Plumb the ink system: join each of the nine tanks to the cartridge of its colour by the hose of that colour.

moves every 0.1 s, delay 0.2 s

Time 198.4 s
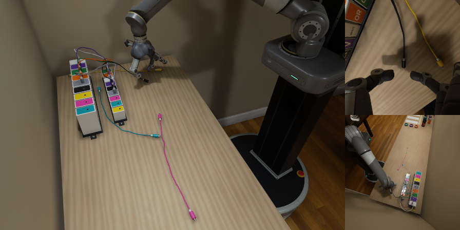C545 R463691519505600495560501580036t500469658i530624657m500528660r470625657e536563499

R500502501500501500500
hold
hold
R500508500500499500500t500504500m500496500
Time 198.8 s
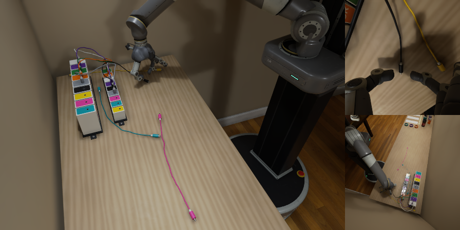C545 R463695520505600495561501580036t500469658i530624657m500528660r470625657e535566500

R499517500500498500500t500505500m500495500
R499519499m500495500
R499514499t500504500m500495500
R500509500m500495500
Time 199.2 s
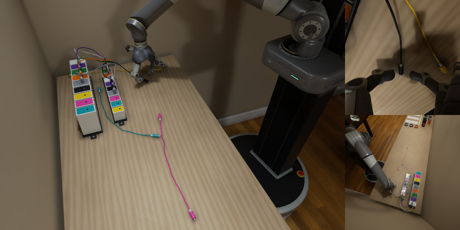C545 R463698520506600495560500580031t500471658i530624657m500525660r470625657e534569500

R500506500t500503500m500495500
Rt500503500m500495500
R501502500500499500500t500504500m500495500
Rt500504500m500495500
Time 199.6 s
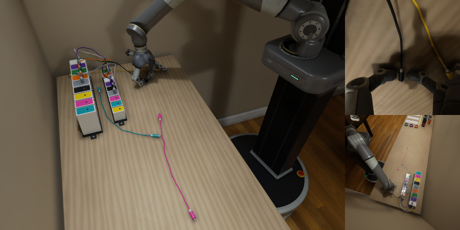C545 R463703520506600495559500580021t500475658i530624657m500519660r470625657e533572500

R501502500500500500500t500504500m500495500
Rt500504500m500496500
Rt500500501m500500501
Rt500506496i500497503m500488493r500498502
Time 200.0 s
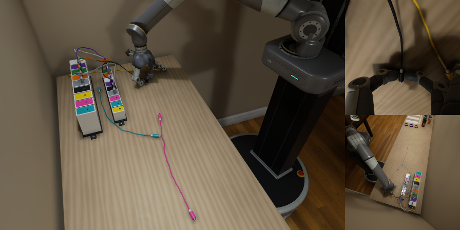C545 R463703520505600495559501581012t500478657i530625657m500514660r470625657e533572501

Rt500514491i500493506m500476484r500495504
R500497500t500520487m500469476r500492507
R500489500i500492506r500492506e504492503
R500478500t500521488i500492506m500469477r500492506
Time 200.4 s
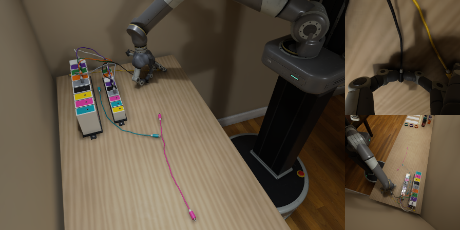C545 R463703520505600496559500581006t500481656i530624658m500511658r470622659e533572500

R501471500i500492506r500492506
R501480500i500492505r500492505
Ri500492505m500468476r500492505
Ri500492505r500494504
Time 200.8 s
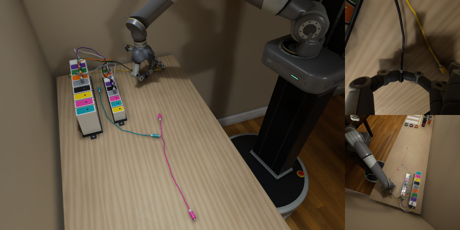C545 R463695520505600496559501581005t500482656i530614666m500511659r470613667e535566501

Ri500492505r500493504
Ri500492505r500495503
R500496500500500501500i500493503r500498501
R500483500500500505500r500498501
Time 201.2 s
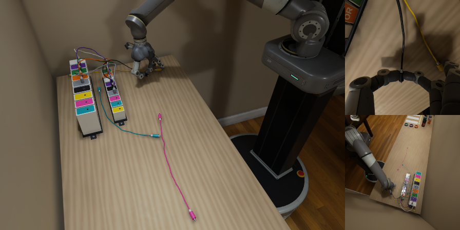C545 R463693520505600495559501581005t500483656i530604672m500511659r470604673e535565500

R501468499500500509500
R502462498501499513500i500498501
R501464498501499516500
R498469496500499518500
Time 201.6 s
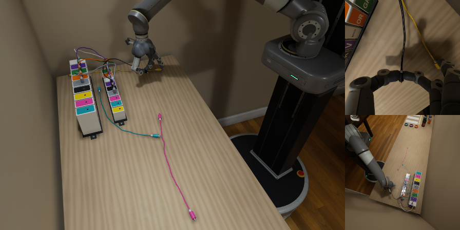C545 R463688520500600495559504581005t500483656i530597675m500511659r470600674e540557501

R495471494500499518500
R493474491501499518500
R490477488501499518500
R487480485501499517500
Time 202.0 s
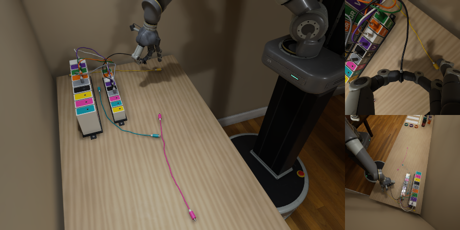C545 R462672518472596496554519582005t500483656i530595676m500511659r470600675e553540502

R484482483502499517500
R481485480504499517500
R478488477505498517500
R474489473507498516500
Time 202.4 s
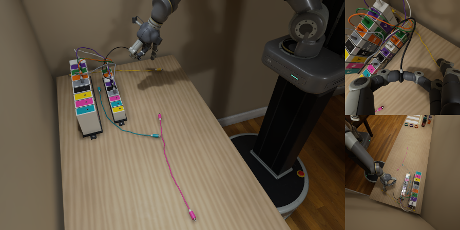C545 R456663513451587497547529583005t500483656i530595676m500511659r470600675e561533505

R471489471508499515500e485503473
R467489466508500516500e481506464
R466488464508502517500e479510463
R468489467508503517500
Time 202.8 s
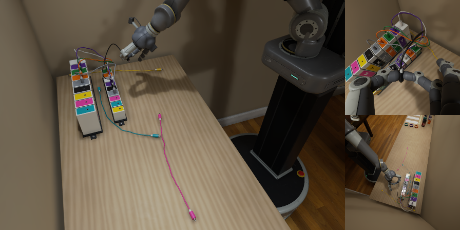C545 R444656501429570504536532587005t500483656i530595676m500511659r470600675e558533499

R470490470507503516500
R472491472508503516500
R474492474510503515500
R475494475512502514500
